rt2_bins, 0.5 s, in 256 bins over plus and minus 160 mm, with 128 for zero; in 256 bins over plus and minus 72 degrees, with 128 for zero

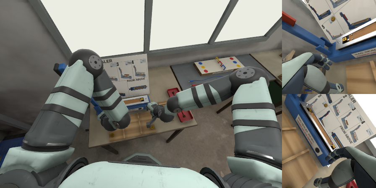R 408 -34 113, 0 1 -100, 88 47 0, 49, tips 13 7 105, 20 68 105, 5 68 105, -8 34 55. L 343 212 113, 1 0 -100, -58 -81 0, 50, tips 13 -8 105, 20 -72 106, 5 -68 106, -8 -34 56. Base. Head 4 57. Camera 124 5 758, 54 4 -84, 7 -100 0

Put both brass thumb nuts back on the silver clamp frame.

0 90 117 98 128 128 138 124 128 132 128 128 126 128 128 125 128 128 128 128 89 118 98 128 129 159 116 128 125 127 128 130 128 128 129 128 128 128 128 128 128 128 128 128
